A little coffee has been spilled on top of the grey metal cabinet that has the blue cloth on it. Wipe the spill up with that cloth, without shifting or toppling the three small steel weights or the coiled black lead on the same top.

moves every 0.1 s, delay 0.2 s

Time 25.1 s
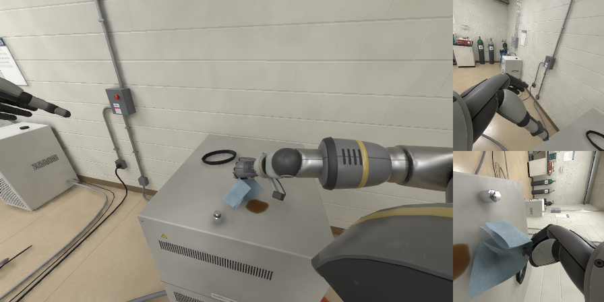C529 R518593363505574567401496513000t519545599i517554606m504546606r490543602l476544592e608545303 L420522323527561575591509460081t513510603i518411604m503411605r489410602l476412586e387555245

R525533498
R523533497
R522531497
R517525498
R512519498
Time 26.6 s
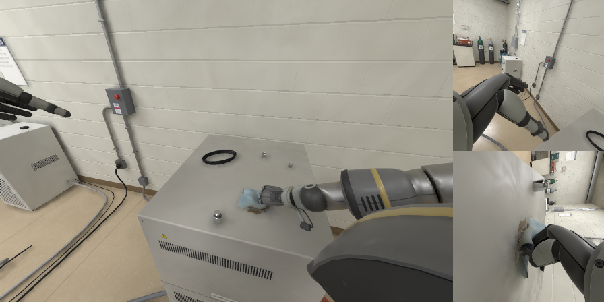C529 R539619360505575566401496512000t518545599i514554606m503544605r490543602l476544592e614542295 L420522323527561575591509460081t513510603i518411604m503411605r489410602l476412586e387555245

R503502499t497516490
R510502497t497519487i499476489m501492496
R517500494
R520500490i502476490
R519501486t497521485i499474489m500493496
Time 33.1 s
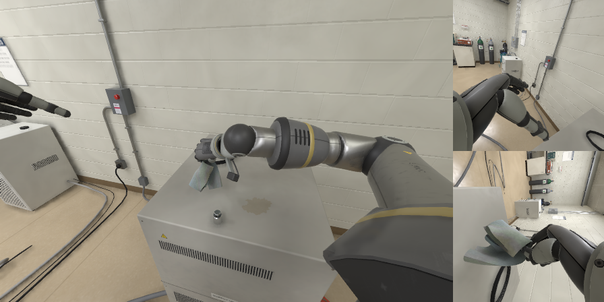C529 R487576363506572569401496513000t524547599i518554607m504540604r490540602l477541592e585550323 L420522323527561575591509460081t513510603i518411604m503411605r489410602l476412586e387555245

hold
hold
hold
hold
hold
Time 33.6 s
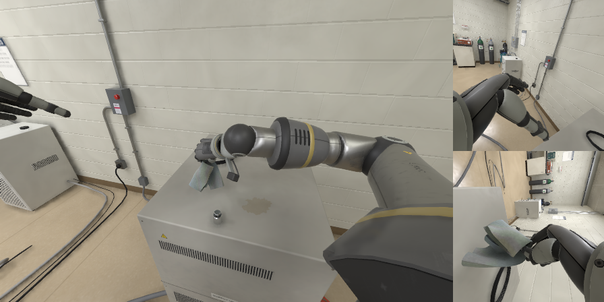C529 R487576363506572569401496513000t524547599i518554607m504540604r490540602l477541592e585550323 L420522323527561575591509460081t513510603i518411604m503411605r489410602l476412586e387555245

hold
hold
hold
hold
hold
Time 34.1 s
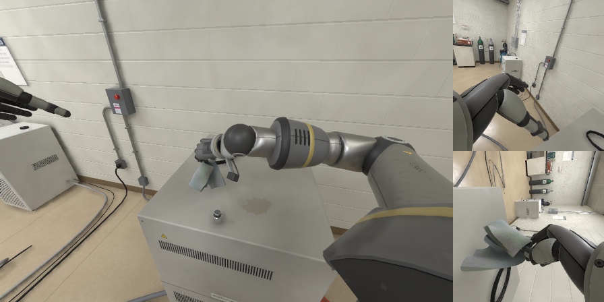C529 R487576363506572569401496513000t524547599i518554607m504540604r490540602l477541592e585550323 L420522323527561575591509460081t513510603i518411604m503411605r489410602l476412586e387555245

hold
hold
hold
hold
hold
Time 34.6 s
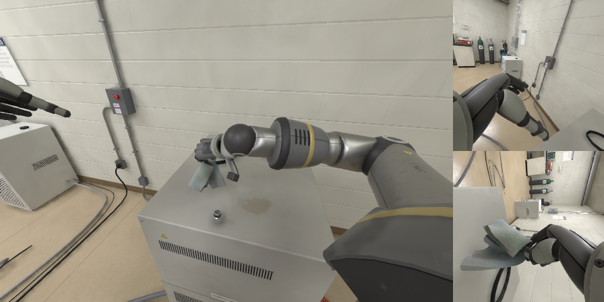C529 R487576363506572569401496513000t524547599i518554607m504540604r490540602l477541592e585550323 L420522323527561575591509460081t513510603i518411604m503411605r489410602l476412586e387555245

hold
hold
hold
hold
hold
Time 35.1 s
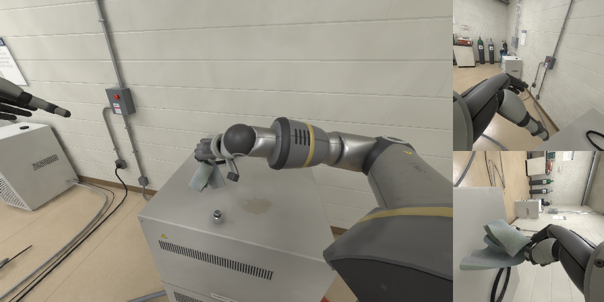C529 R487576363506572569401496513000t524547599i518554607m504540604r490540602l477541592e585550323 L420522323527561575591509460081t513510603i518411604m503411605r489410602l476412586e387555245

hold
hold
hold
hold
hold
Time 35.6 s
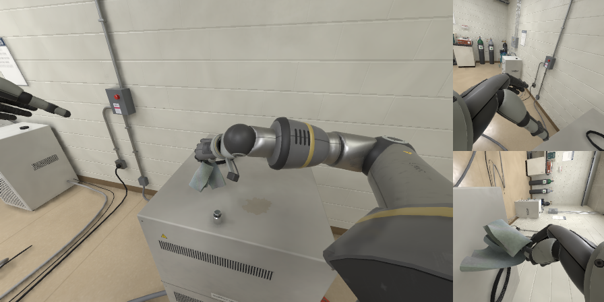C529 R487576363506572569401496513000t524547599i518554607m504540604r490540602l477541592e585550323 L420522323527561575591509460081t513510603i518411604m503411605r489410602l476412586e387555245

hold
hold
hold
hold
hold
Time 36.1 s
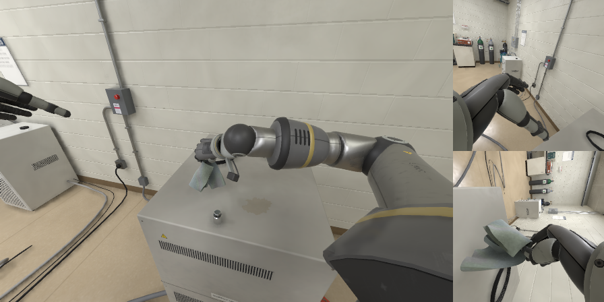C529 R487576363506572569401496513000t524547599i518554607m504540604r490540602l477541592e585550323 L420522323527561575591509460081t513510603i518411604m503411605r489410602l476412586e387555245

hold
hold
hold
hold
hold
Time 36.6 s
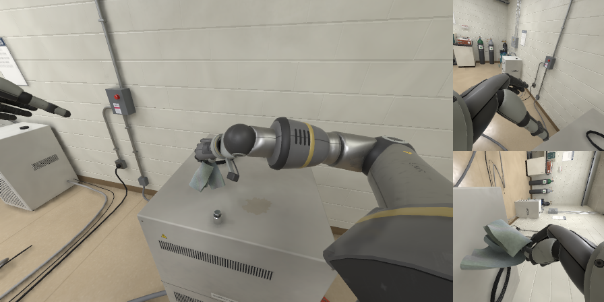C529 R487576363506572569401496513000t524547599i518554607m504540604r490540602l477541592e585550323 L420522323527561575591509460081t513510603i518411604m503411605r489410602l476412586e387555245

hold
hold
hold
R492505501
R482512503501500500500
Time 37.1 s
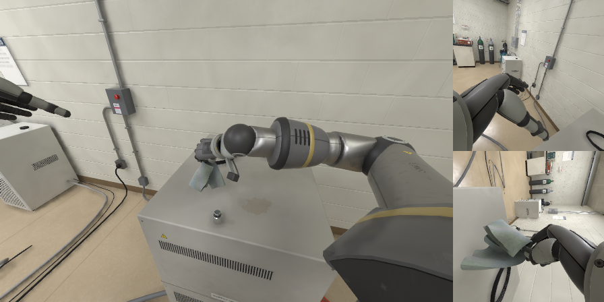C529 R487576363506572569401496513000t524547599i518554607m504540604r490540602l477541592e585550323 L420522323527561575591509460081t513510603i518411604m503411605r489410602l476412586e387555245

R470521505
R462527506502500500500
R459532506
R461535505501500499500t492507496i499481493
R467536504501500499500t492511494i499479492m500497498
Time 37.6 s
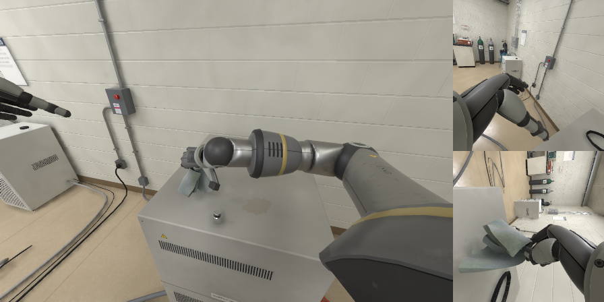C529 R473585366506570571401496513000t524547599i518554607m504539604r490540602l477541592e574555328 L420522323527561575591509460081t513510603i518411604m503411605r489410602l476412586e387555245

R473537503t493515492i499477491m500496498e474520501
R479540503t494518489i498475490m500495497e478519499
R482539503t492517490i496476490m500497498e481519497
R485534502t488510495i493480492m500501500r500499500e484518496
R489527501t489506498i496482494m500503502e488514496
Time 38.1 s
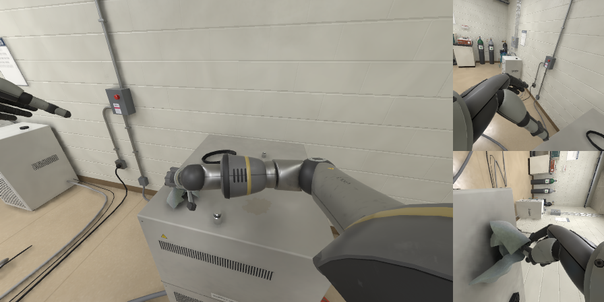C529 R458606368507570571401496513000t527547599i522554607m504535601r490540602l477541592e557567330 L420522323527561575591509460081t513510603i518411604m503411605r489410602l476412586e387555245

R493521501e492511497
R496516501e495509497
R498510500e498505498
Rt493508496i501480493e500501499
Rt493511493i501478492m500501501l500499500
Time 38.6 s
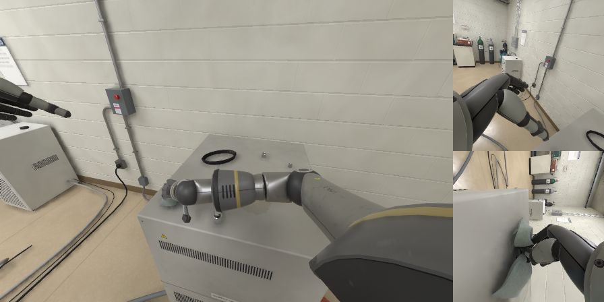C529 R453618369507569572401496513000t523547600i516555607m504535601r490539602l477541592e551574329 L420522323527561575591509460081t513510603i518411604m503411605r489410602l476412586e387556245

Rt494515491i500475491m500501500
Rt494518488i499473489m500499499
R500502499500500500500t494521485i497472487m500498498
Rt495524482i498470486m500497498
Ri499470486
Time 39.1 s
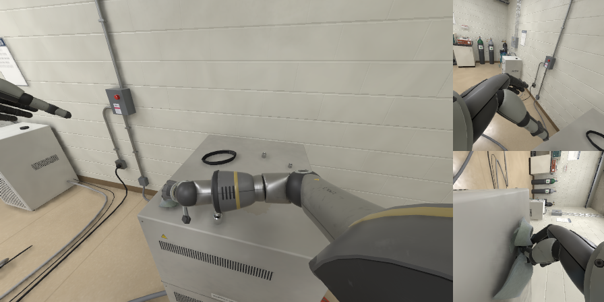C529 R453618368507569572401496513000t524547600i517554607m504535601r490539602l477540592e551575328 L420523323527561575591509460081t513510603i518411604m503411605r489410602l476412586e387556245

Rt494517489i500476491m500505503r499506502l498505502
R501500500t491487505i501501500m500524508r498524505l495519503
R501499500t490452507i501527500m501546508r497543502l497537499
R500498500t491442504i503533498m500551506r499543498l501538494
R500497500t495441495i503534494m499543499r502529495l503525494
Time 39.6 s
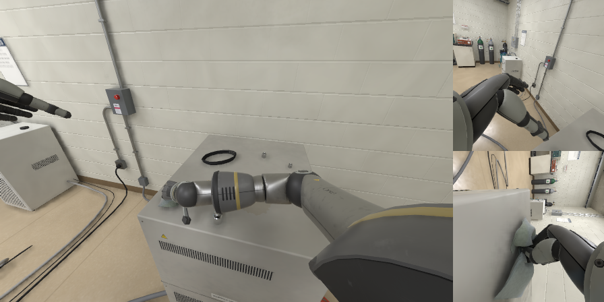C529 R453619368507569572401496513000t520545601i514555607m504541603r488552606l473551594e551575328 L420523323527561575591509460081t513510603i518411604m503411605r489410602l476412586e387556245

R500497501t498468493i503520494m498530494r503514496l503511495
R500493500t500491497i503513495m498520493l502507497
R500488499t500503501i500502499m500503499l501506496
R499481497t501506502i499497501m500494502l500505497
R499475495
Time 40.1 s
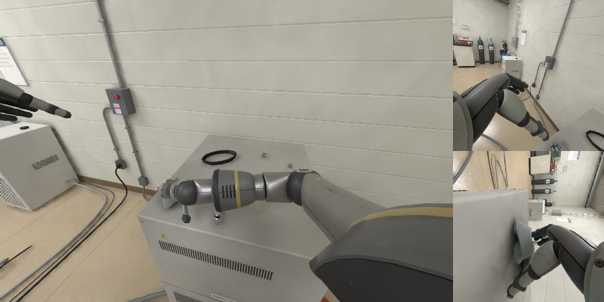C529 R453617368507569572401496513081t512484601i519593603m503596603r490590602l476583589e551574328 L420523323527561575591509460081t513510603i518411604m503411605r489410602l476412586e387556245

R499472495t500502501l500500501
R500471494
R500470493i500502499l500501500e501483506
R500466492l500501499
R501460490
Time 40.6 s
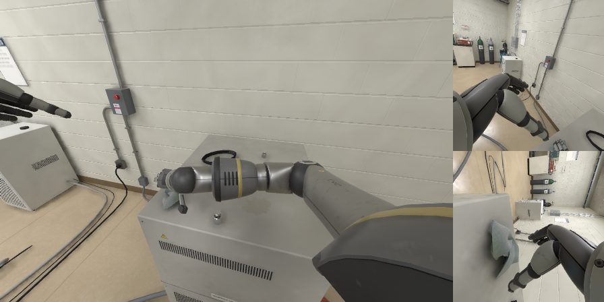C529 R453602365507569572401496513081t513489603i518587605m503590605r490590602l477586587e552569330 L420523323527561575591509460081t513510603i518411604m503411605r489410602l476412586e387556245

R502455488
R502454487l500499501
R502458488
R501466490l500499501
R501476493l500501500
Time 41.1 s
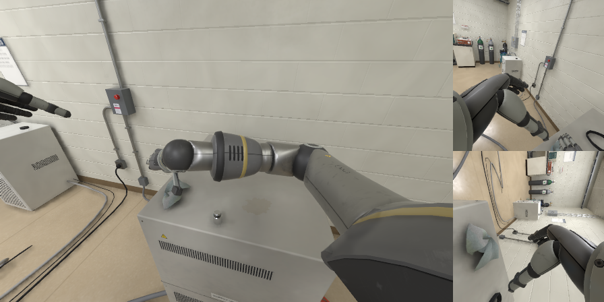C529 R454580359506569572401496513081t513489603i517586605m503590605r490590602l476588586e552559333 L420522323527561575591509460081t513510603i518411604m503411605r489410602l476412586e387556245

R500487497
R500495499
hold
hold
hold
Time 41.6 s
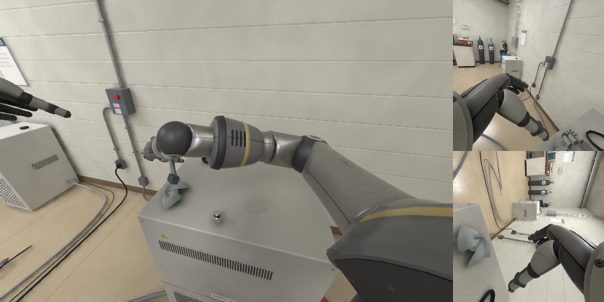C529 R454571357507569572401496513081t513489603i517586605m503590605r490590602l476587587e551554334 L420522323527561575591509460081t513510603i518411604m503411605r489410602l476412586e387556245

hold
hold
hold
hold
hold
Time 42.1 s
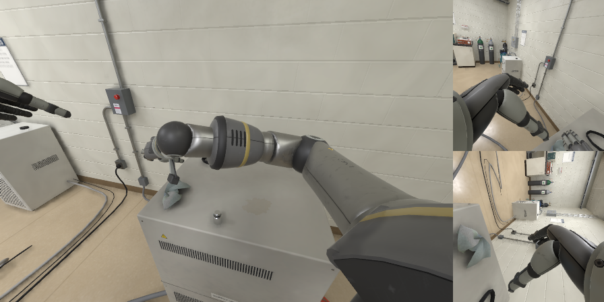C529 R454571357507569572401496513081t513489603i517586605m503590605r490590602l476586587e551554334 L420522323527561575591509460081t513510603i518411604m503411605r489410602l476412586e387556245

hold
hold
hold
hold
hold
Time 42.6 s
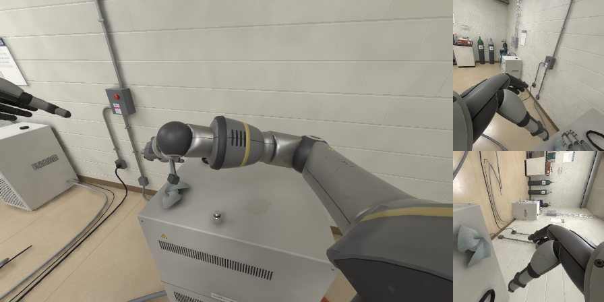C529 R454571357507569572401496513081t513489603i517586605m503590605r490590602l476586587e551554334 L420522323527561575591509460081t513510603i518411604m503411605r489410602l476412586e387556245

hold
hold
hold
hold
hold
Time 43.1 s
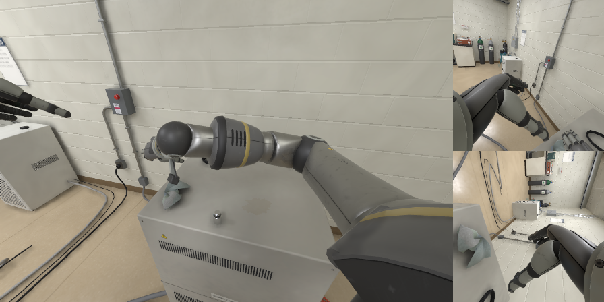C529 R454571357507569572401496513081t513489603i517586605m503590605r490590602l476586587e551554334 L420522323527561575591509460081t513510603i518411604m503411605r489410602l476412586e387556245

done
